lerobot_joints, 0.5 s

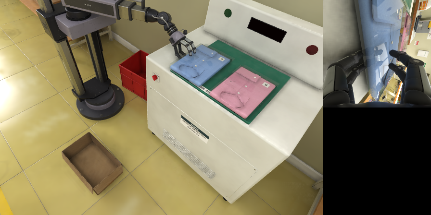R joints -24 57 71 -28 -41 36, 805 254 902, 81 2 -58, 58 2 81, 59, tips 18 -38 146, 18 37 147, -18 37 146, -18 -37 147. Torso joints 715. Camera 1370 -555 1611, -43 46 -78, 70 71 4
{"j1.pos": -24.2, "j2.pos": 57.1, "j3.pos": 71.0, "j4.pos": -28.4, "j5.pos": -41.3, "j6.pos": 35.7, "grip.pos": 47, "thumb_x.pos": 18.5, "thumb_y.pos": -38.3, "thumb_z.pos": 145.8, "index_x.pos": 18.4, "index_y.pos": 36.5, "index_z.pos": 146.6, "middle_x.pos": -18.4, "middle_y.pos": 36.7, "middle_z.pos": 146.5, "ring_x.pos": -18.4, "ring_y.pos": -36.6, "ring_z.pos": 146.5, "t1.pos": 714.5}

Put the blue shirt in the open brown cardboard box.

{"j1.pos": -24.2, "j2.pos": 57.3, "j3.pos": 71.2, "j4.pos": -28.9, "j5.pos": -40.7, "j6.pos": 36.1, "grip.pos": 40, "thumb_x.pos": 18.4, "thumb_y.pos": -40.3, "thumb_z.pos": 146.1, "index_x.pos": 18.4, "index_y.pos": 26.1, "index_z.pos": 146.7, "middle_x.pos": -18.4, "middle_y.pos": 26.2, "middle_z.pos": 146.6, "ring_x.pos": -18.4, "ring_y.pos": -39.6, "ring_z.pos": 146.5, "t1.pos": 714.6}
